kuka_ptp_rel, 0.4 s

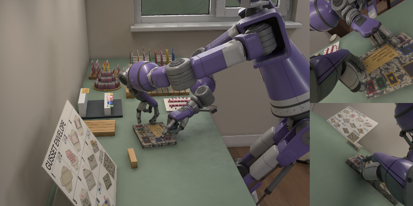R joints 80 8 -108 100 -13 -58 86, 379 196 -1, 27 27 -93, 68 63 38, 0, tips 33 78 94, 29 111 121, 5 40 64, -10 38 59. L joints 95 31 -84 70 100 -84 -111, 507 142 37, 18 7 -98, 80 57 19, 39, tips 15 -20 124, 24 -74 125, 6 -74 125, -10 -40 66. Torso joints 415. Base. Camera 132 1612 730, 21 -90 -37, -98 -22 -1

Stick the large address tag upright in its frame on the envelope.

R: SET_index({index_x -0.9, index_y -1.3, index_z 0.1})
L: PTP_REL {A1 -0.17, A2 0.73, A3 0.06, A4 0.88, A5 -0.07, A6 0.08, A7 0.13}
L: GRIP(40.4)
L: SET_index({index_x -0.3, index_y -1.1, index_z 0.4})
